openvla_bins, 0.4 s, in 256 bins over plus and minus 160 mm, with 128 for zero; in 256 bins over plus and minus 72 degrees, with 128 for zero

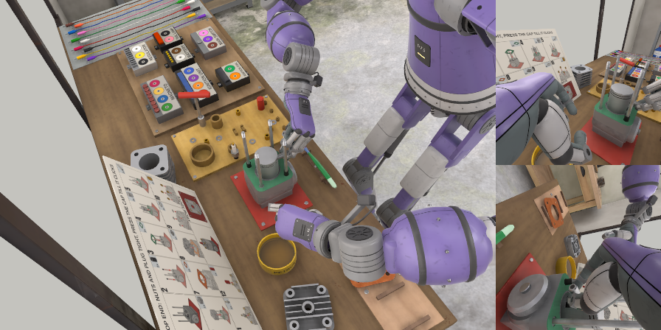R 92 -31 970, -44 77 46, 40 63 -67, 2, tips 15 35 124, 16 58 126, 6 45 64, -10 43 57. L 101 95 835, 10 -5 99, 98 19 -9, 16, tips 17 -25 107, 17 -69 107, 6 -44 74, -10 -41 66. Base. Camera 891, -11 -59 -80

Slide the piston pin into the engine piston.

128 128 128 128 128 128 10 128 122 130 127 135 130 128 128 128 128 128 128 128 128 128 128 128 128 43 128 128 128 128 128 128 128 128 128 128 128 128 128 128 128
